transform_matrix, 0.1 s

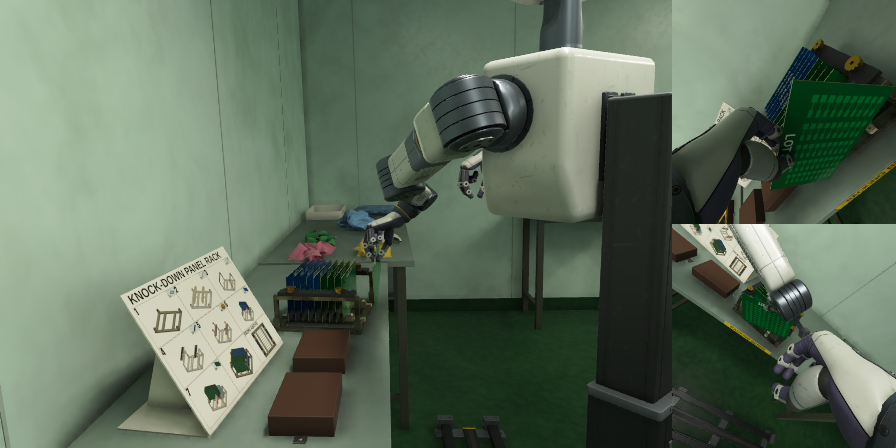R 480 -300 1174, 0 0 -100, 64 76 0, 11, tips 15 34 124, 23 60 125, 6 60 125, -10 40 66, -22 39 59. L 615 -27 1008, -13 35 -93, -76 -63 -13, 0, tips 16 -41 124, 23 -52 125, 6 -52 126, -10 -43 55, -22 -42 51. Base. Camera -451 847 1336, 81 -56 -16, -58 -82 -5
right matrix: -0.765 0.644 -0.001 0.480 0.644 0.765 0.001 -0.300 0.001 0.000 -1.000 1.174; gripper: 0.011; thumb: 0.015 0.034 0.124; index: 0.023 0.060 0.125; middle: 0.006 0.060 0.125; ring: -0.010 0.040 0.066; little: -0.022 0.039 0.059
left matrix: 0.636 -0.761 -0.128 0.615 -0.690 -0.635 0.348 -0.027 -0.346 -0.133 -0.929 1.008; gripper: 0.000; thumb: 0.016 -0.041 0.124; index: 0.023 -0.052 0.125; middle: 0.006 -0.052 0.126; ring: -0.010 -0.043 0.055; little: -0.022 -0.042 0.051
base: 0.000 0.000 0.000

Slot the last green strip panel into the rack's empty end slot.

right gripper: 0.012; middle: 0.006 0.061 0.125; ring: -0.010 0.040 0.065; little: -0.021 0.039 0.060
left matrix: 0.593 -0.794 -0.132 0.601 -0.730 -0.600 0.326 -0.011 -0.338 -0.096 -0.936 1.003; thumb: 0.013 -0.056 0.118; index: 0.021 -0.042 0.121; middle: 0.006 -0.045 0.122; ring: -0.010 -0.044 0.055
